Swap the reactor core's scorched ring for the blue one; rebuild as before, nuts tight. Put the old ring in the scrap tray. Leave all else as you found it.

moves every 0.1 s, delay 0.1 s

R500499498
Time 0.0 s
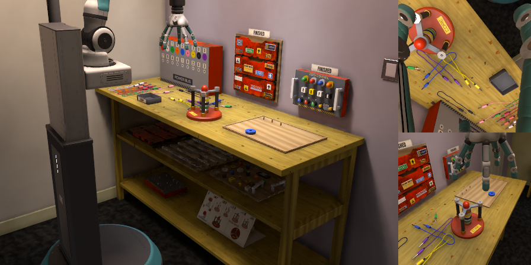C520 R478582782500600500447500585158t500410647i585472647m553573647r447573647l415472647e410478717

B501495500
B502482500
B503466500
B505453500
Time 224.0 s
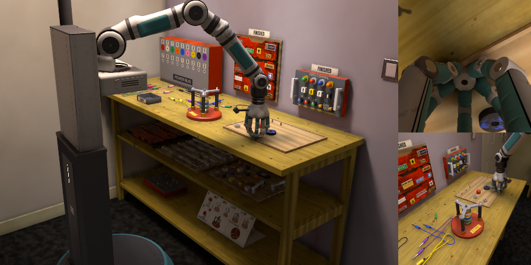C520 R570670703500600500573500568022t500481647i518495646m512515646r489516647l481494646e498535693

R499497500
R499492500
R499485500500498500500
R499478499500493500500l514506493
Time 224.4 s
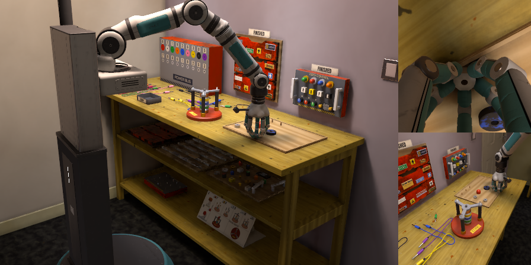C520 R570669704500600500573500568022t500482647i518495646m511516646r489516647l481493646e498535693

R499470500500485500500
R497460502500475500500
R493450506500465500500
R488444511500457500500
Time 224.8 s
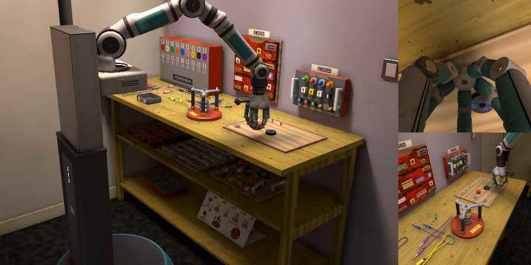C520 R570657704500600500557500582022t500482647i518495646m511516646r489516647l481494646e494526693

R483443518500451501500
R477447525500448501500
R470456532500447501500i486503492l514507492
R464465538500447500500
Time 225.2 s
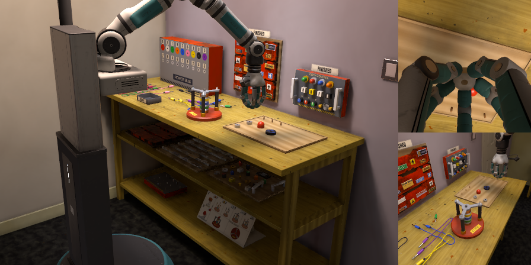C520 R563634711500600500491500600022t500482647i518495646m511516646r489516647l481494646e483509695

R461475542500449500500
R458483544500452501500
R457491545500456501500
R457496545500459501500
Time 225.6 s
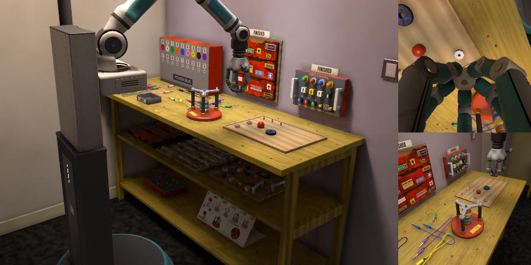C520 R547622729500600499426501567022t500482647i517495646m511516646r489516647l481494646e470498701

R457499545500460501500
R457500545501460500500
R457501545501461500500
R458501544501461501500
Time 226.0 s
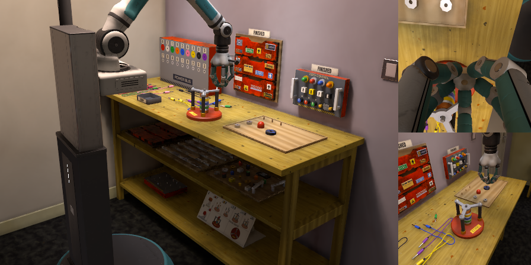C520 R529622749500600499401500513022t500482647i517495646m511516646r489516647l481494646e461494709

R463503538500464501500
R470505530500470500500
R479507520501478500500
R489508510501486501500
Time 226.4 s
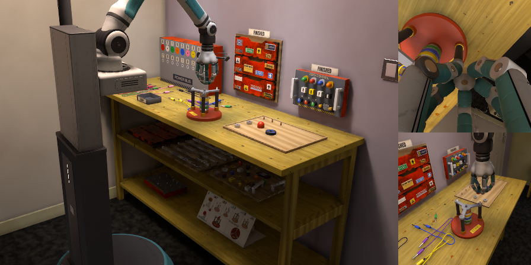C520 R513623766501600499408500461022t500482647i517495646m511516646r489516647l481494646e455494716

R496506503501493501500
hold
R499499499
Ri486502492m489489492l514508492
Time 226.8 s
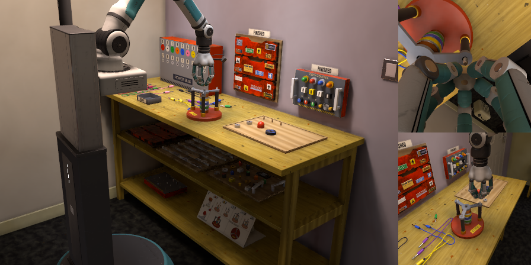C520 R510626769500600500414500449022t500482647i517495646m511516646r489516647l481494646e455495718

hold
hold
hold
R501499497
hold
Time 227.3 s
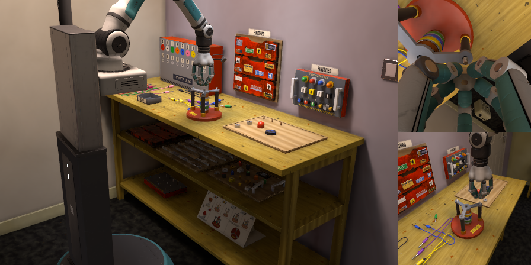C520 R510626769500600500414500449022t500482647i517495646m511516646r489516647l481494646e455495718

hold
hold
R500506498
R500513498
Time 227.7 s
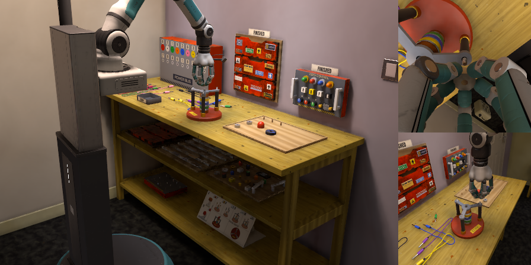C520 R510626769500600500414500449022t500482647i517495646m511516646r489516647l481494646e455495718

R501516498
R501515498
R500511498
R499508498
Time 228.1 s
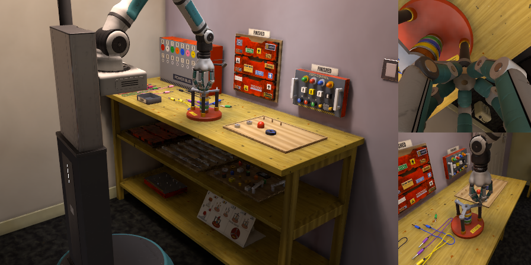C520 R511633769500600500414500449022t500482647i517495646m511516646r489516647l481494646e458497720

R499504498
hold
Rm488489492
hold
hold
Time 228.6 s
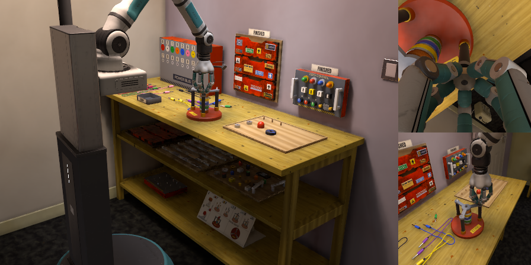C520 R511635769500600500414500449022t500482647i517495646m511516646r489516647l481494646e458498721

R500501498
R499503498
R499504499
R499504499500502500500
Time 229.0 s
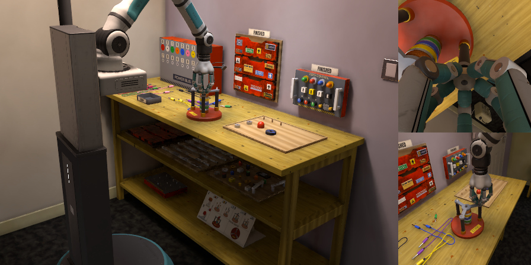C520 R510636769500600500414500449022t500482647i517495646m511516646r489516647l481494646e459499721

R500502498500513500500
R499500498500526500500
R499501498500539500500
R499500498500549500500
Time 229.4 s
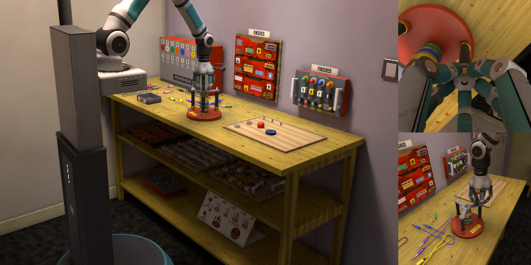C520 R510637769500600500404500473022t500482647i517495646m511516646r489516647l481494646e459499721

R499500498500553500500
R500501498500554500500
R500500499500554500500
R500500499499554500500
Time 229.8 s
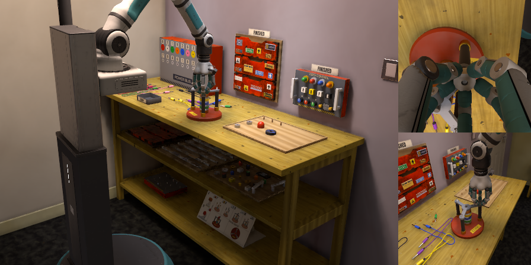C520 R510637768500600500412500548022t500482647i517495646m511516646r489516647l481494646e459499721

R500500499500554500500
R500500499500554500500
R500500499500554500500
R500500499500554500500m488490492l515507491
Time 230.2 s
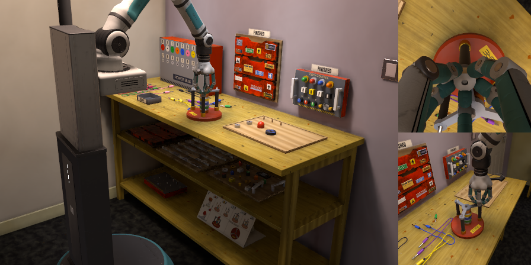C520 R510637769500600500472500596022t500482647i518495646m512516647r489516647l481495646e459499721

R500500499500554500500
R501500499500554500500
R501500499500554500500
R501500498501554500500
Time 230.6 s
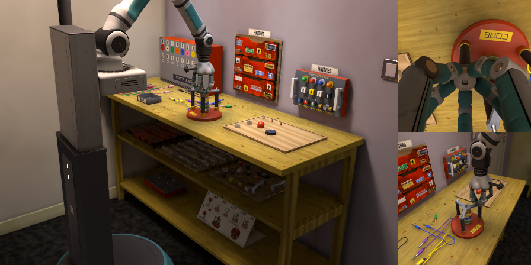C520 R510637769500600500549500587022t500482647i518494646m512516647r489516647l482495646e459499722

R501500498501554500500
R501500498500554500500i486503492r509485491
R501500498500553500500
R501500498500553500500
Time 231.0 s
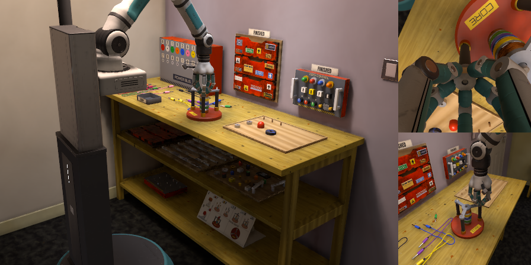C520 R510637769500600500596500526022t500482647i518494646m512516647r489516647l482494646e459499722

R501500498500554500500m487490492l514507492
R501500498500554500500
R501500498501554500500
R501500498501554500500
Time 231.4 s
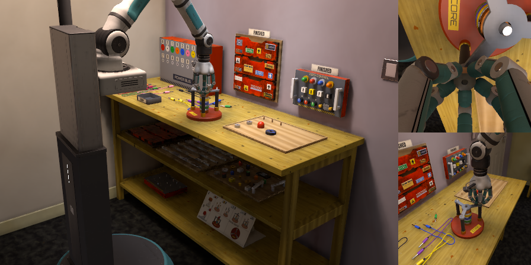C520 R510637769500600500587500450022t500482647i518494646m512516646r489516647l482494646e459499722

R500500497500554500500
R500500497500554500500
R500500497500554499500
R500500497500554499500
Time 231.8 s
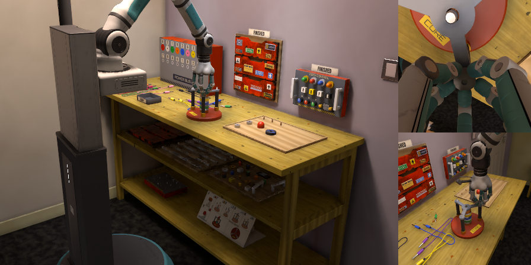C520 R510637769500600500525500403022t500482647i518494646m511516646r489516647l482494646e459499722

R500500497500553500500
R500500497500547500500
R500500497500538500500
R500500498500524500500
